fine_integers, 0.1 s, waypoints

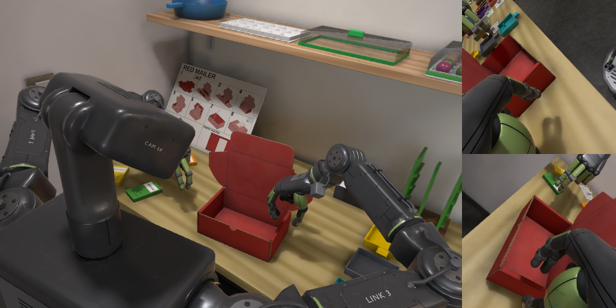R 480 -124 130, 0 0 -100, 7 100 0, 36, tips 15 21 125, 24 72 125, 6 73 125, -10 40 66, -22 39 60. L 501 237 104, 1 -1 -100, 24 97 -1, 96, tips 15 12 123, 23 -101 126, 7 -106 125, -10 -40 66, -21 -39 59. Base. Camera -229 -314 715, 78 39 -50, 47 -88 6
48017,-12355,12978,1100,31352,35,3649,1497,2107,12467,2400,7220,12502,576,7291,12481,-1004,3994,6629,-2156,3882,5989,50098,23671,10436,3727,31122,-108,9600,1516,1215,12304,2339,-10132,12570,654,-10604,12543,-1003,-4014,6623,-2083,-3934,5944,0,0,0

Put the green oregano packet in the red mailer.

48032,-12399,12953,1183,31358,-56,3667,1508,2074,12394,2381,7262,12567,552,7294,12463,-1010,4002,6552,-2116,3882,6032,50244,34262,9010,6020,30787,-3,9600,1534,1193,12307,2359,-10527,12398,648,-10637,12515,-969,-4033,6589,-2135,-3944,5974,-70,-53,-2
